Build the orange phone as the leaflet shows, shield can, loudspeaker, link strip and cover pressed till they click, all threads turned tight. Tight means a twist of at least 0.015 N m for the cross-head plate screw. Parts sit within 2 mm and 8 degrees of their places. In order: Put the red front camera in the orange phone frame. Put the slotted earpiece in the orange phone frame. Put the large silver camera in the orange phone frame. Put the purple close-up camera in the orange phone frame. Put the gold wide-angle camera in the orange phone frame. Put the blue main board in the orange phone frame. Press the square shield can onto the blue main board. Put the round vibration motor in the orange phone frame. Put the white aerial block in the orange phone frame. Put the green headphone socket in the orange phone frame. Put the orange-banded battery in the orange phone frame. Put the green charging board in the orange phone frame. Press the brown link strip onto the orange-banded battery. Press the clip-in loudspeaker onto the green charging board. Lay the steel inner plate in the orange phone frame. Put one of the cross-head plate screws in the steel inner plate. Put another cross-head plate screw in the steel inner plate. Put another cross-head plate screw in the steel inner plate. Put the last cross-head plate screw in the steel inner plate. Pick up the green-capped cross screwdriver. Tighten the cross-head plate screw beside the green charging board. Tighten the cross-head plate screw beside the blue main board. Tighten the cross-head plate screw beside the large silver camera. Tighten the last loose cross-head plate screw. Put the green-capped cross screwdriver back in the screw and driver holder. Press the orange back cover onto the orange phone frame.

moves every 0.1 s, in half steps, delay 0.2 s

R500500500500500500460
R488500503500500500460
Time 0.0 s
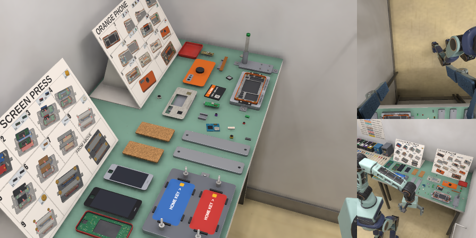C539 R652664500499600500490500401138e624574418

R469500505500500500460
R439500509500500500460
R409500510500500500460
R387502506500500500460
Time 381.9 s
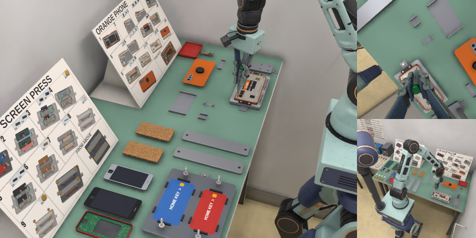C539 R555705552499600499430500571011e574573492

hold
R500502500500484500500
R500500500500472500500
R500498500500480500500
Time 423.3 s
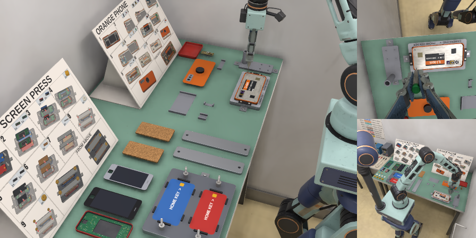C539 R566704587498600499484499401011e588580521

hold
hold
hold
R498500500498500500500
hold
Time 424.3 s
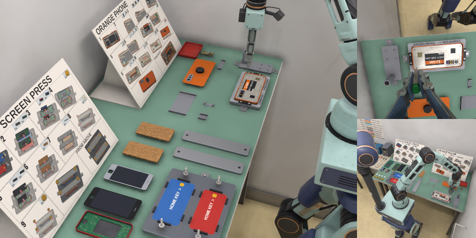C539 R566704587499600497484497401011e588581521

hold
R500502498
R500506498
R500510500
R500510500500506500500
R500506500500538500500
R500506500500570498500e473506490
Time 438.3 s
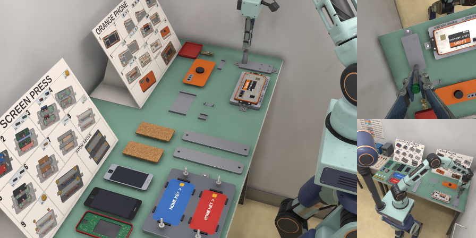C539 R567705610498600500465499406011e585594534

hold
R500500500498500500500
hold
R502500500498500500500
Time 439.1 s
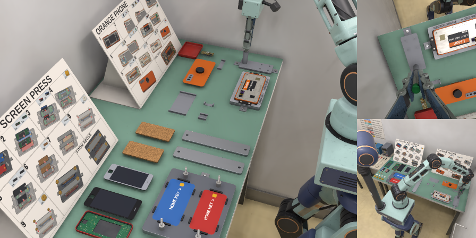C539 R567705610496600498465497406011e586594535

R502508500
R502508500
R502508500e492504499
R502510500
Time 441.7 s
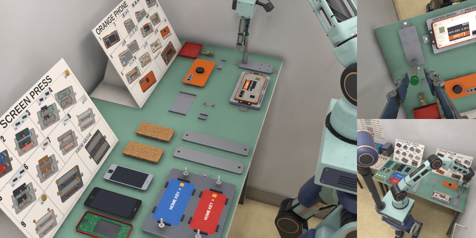C539 R561707613496600498465497406042e583598536

R479500508
hold
hold
hold
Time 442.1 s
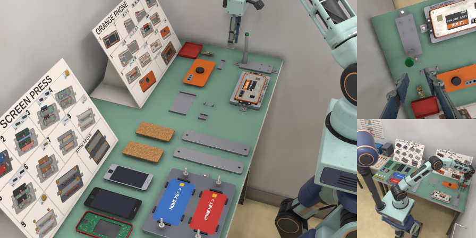C539 R554707615496600498465497406042e580603538

R492492495500520498504
R481482486500540498500
R468480477500556498500
R458486470500564498500
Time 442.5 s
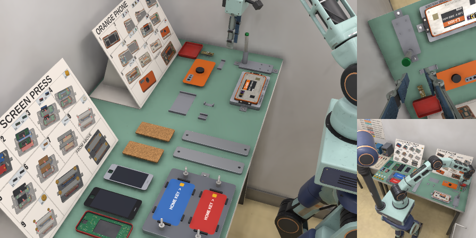C539 R553705614496600498455497411045e579603537

R445490463500572498500
R440496456498578498500
R438502454498578498500
R440508456500578498500
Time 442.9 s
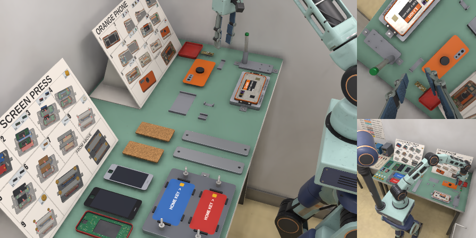C539 R543702607497600499417497444046e572600531

R439514458500578498500
R443522459500578498500e451522464
R455530468500568498500
R470534479500554498500
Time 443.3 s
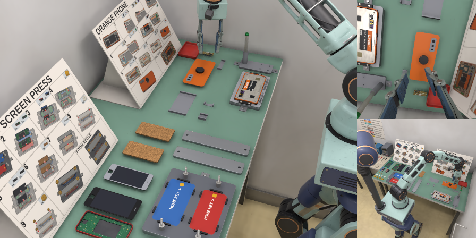C539 R530705597499600499400499500046e563602523

R487530491502534500500
R494524497502514502500
R500514500
hold
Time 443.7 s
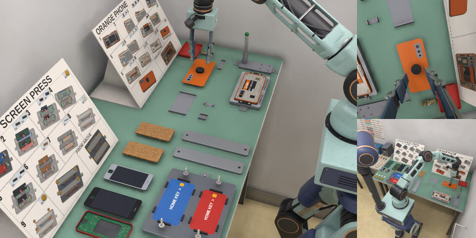C539 R524712593500600500406500534046e555607518

hold
hold
R500512498
R502526498
R502532498
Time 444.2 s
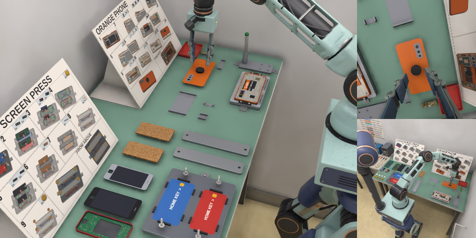C539 R524713593500600500406500534046e555607519

R500528500
R500522500
R500518500
R500510500
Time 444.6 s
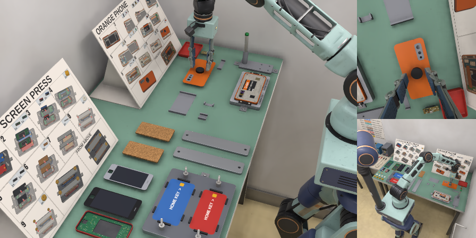C539 R524719593500600500406500534046e554610520

R500506502
hold
R500502500
hold
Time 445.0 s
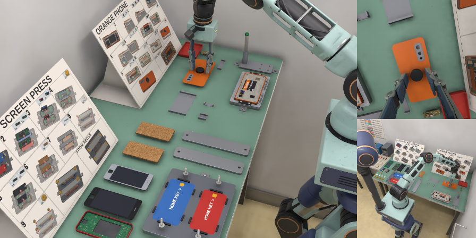C539 R524722593500600500406500534046e554611520

hold
R500500500500500500476
hold
hold
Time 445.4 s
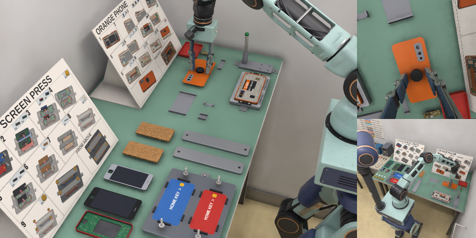C539 R524722593499600500406500534046e554612520

hold
hold
hold
hold
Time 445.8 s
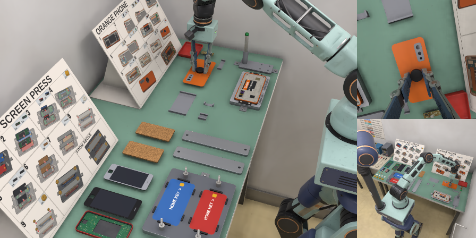C539 R524722593500600500406500534031e554612520

hold
R502480498
R509460495
R540446477
R576448457
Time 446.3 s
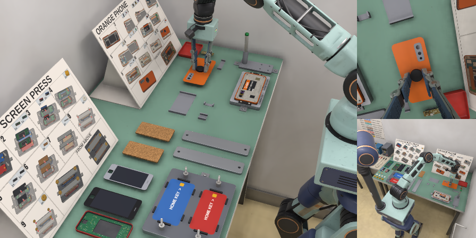C539 R525719593499600500406499534030e554610520

R600460441
R610480436498500500500
R615496432e545434466
R612508434e543448474
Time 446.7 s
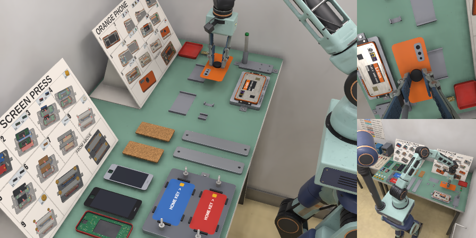C539 R542709583499600501406498534030e561594512

R598522442e535466489
R574532458e522486504
R542534476e507502511
R515528493e497510514
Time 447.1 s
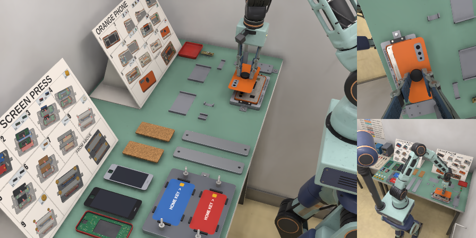C539 R562711571498600501406498534030e571581506

R504516498498500500500e493510509
R500504500e498504504
hold
hold
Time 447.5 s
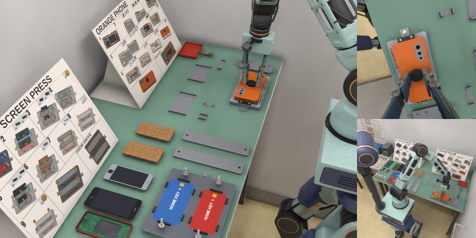C539 R568717567499600499406499534030e571582508

R500500502500500498500
R502500500
hold
hold
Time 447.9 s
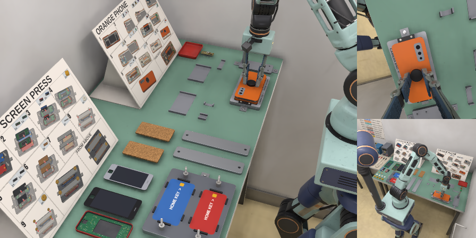C539 R568717568500600499406500534030e571582508

hold
R500502502
R500504502
R500504500
R500504500
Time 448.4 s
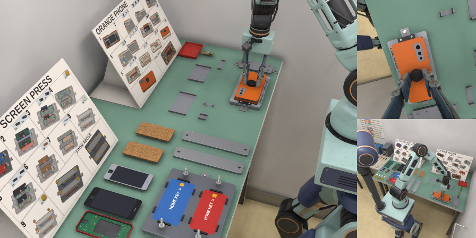C539 R568717568500600499406500534030e571582508

R500504500
R500504500
R500506500
R500510500
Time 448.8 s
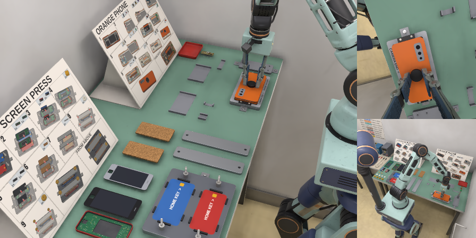C539 R568718568500600499406500534030e571583509

R500514500
R500518500
R500522500
R500526500
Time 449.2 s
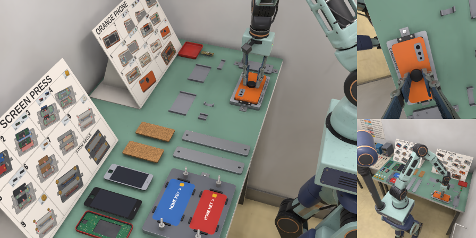C539 R568718567500600499406500534030e570583509

hold
hold
R500518502
R500510502
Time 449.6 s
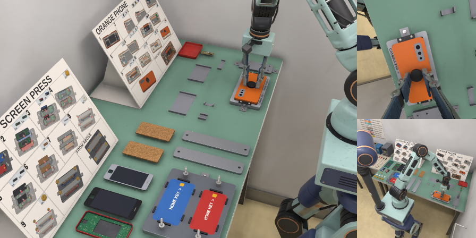C539 R568718567499600500406499534030e571583509

R500502502
R500496502
R500494502
hold
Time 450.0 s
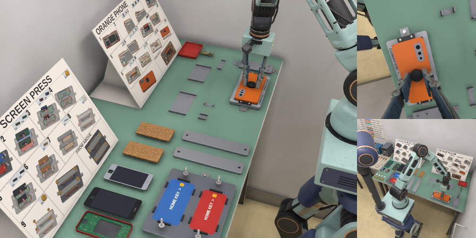C539 R568718567499600499406499534030e571583509

hold
R500496502
R500500502500500498513
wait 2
R500502498500500500500
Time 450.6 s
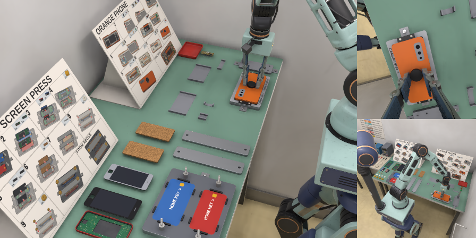C539 R568718568500600500406500534036e571583509

R500498498500500500505
R500486498
R500472500500500500511
R500450500
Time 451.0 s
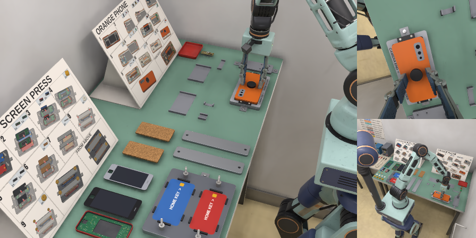C539 R568718568500600500406500534049e571583509

R500428500
R500416498
R500418500
R500448500
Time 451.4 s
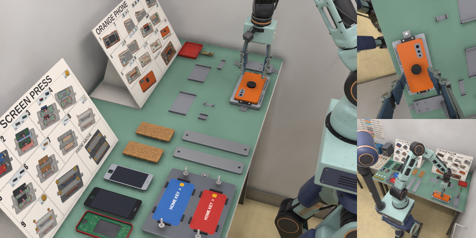C539 R568705568500600500406500534060e574577503

R500484500498500500500
hold
hold
hold
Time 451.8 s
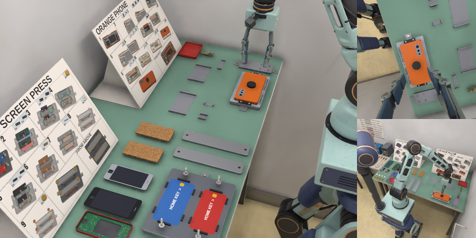C539 R568696568499600500406500534060e578573498

hold
hold
hold
hold
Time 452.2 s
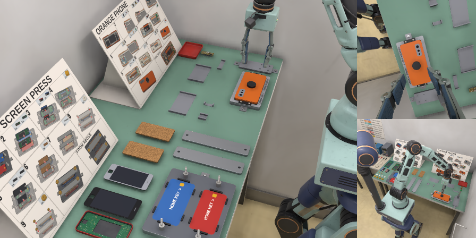C539 R568696568500600499406500534060e578573498

hold
hold
hold
